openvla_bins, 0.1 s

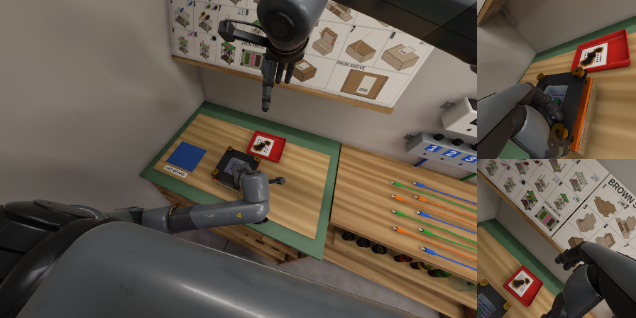R 78 -168 426, 0 56 83, 27 -80 54, 96, tips 17 -13 122, 29 106 123, 6 107 125, -18 107 121. L 25 92 675, 1 56 83, 35 77 -53, 30, tips 17 -23 124, 26 -70 125, 6 -69 125, -13 -40 66. Base. Head 16 56. Camera 713, 0 -56 -83

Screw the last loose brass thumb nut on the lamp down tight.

128 128 128 128 128 128 255 128 128 128 128 128 128 128 128 128 128 128 128 128 128 128 128 129 129 48 128 130 128 128 130 128 128 130 128 128 128 128 128 128 128 128 128
